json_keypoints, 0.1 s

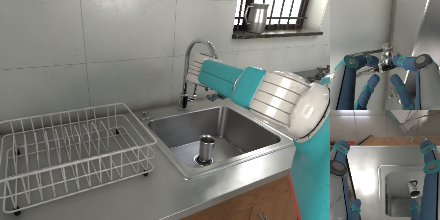R 417 41 417, 0 0 -100, 0 100 0, 126, tips 0 -73 123, 72 0 123, 0 72 123, -72 0 123. L 637 473 282, 51 71 -48, 35 -68 -64, 33, tips 0 25 122, 22 0 121, 0 -22 121, -22 0 121. Camera -469 367 686, 87 25 -42, 30 -95 4
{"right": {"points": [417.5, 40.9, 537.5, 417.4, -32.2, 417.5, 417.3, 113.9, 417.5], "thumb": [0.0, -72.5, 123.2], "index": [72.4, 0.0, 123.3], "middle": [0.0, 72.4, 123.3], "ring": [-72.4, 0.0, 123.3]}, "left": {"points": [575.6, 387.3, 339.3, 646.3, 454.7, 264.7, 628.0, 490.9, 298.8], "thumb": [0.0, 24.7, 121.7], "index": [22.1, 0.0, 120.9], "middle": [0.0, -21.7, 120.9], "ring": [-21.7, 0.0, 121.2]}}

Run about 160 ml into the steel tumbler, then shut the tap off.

{"right": {"points": [417.4, 40.9, 537.4, 417.4, -32.1, 417.4, 417.3, 114.0, 417.5]}, "left": {"points": [603.7, 391.7, 348.6, 675.4, 469.4, 283.5, 645.3, 506.5, 325.9], "thumb": [0.0, 28.5, 123.5], "index": [29.1, 0.0, 123.3], "middle": [0.0, -29.0, 123.3], "ring": [-29.1, 0.0, 122.6]}}
